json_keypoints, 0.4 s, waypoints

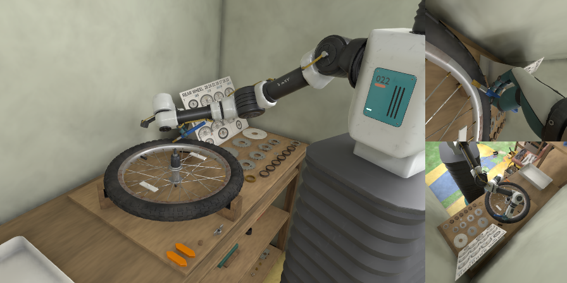R 188 -721 931, -55 16 -82, -28 -96 0, 8, tips 16 33 124, 25 56 126, 7 57 125, -10 43 56, -22 42 51. Base. Camera 706 316 1477, -48 -75 -45, -85 52 4
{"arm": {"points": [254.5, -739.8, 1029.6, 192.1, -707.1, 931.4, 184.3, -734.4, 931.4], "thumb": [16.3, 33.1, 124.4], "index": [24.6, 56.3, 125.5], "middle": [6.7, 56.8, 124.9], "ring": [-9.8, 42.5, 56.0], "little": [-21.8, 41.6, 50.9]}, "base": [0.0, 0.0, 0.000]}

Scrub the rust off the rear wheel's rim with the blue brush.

{"arm": {"points": [267.6, -744.4, 1029.3, 202.1, -720.0, 931.2, 198.0, -739.5, 931.1], "thumb": [18.4, 55.1, 116.4], "index": [21.9, 45.3, 121.4], "middle": [5.6, 46.4, 119.5], "ring": [-9.9, 42.6, 55.8], "little": [-21.0, 40.8, 51.6]}}
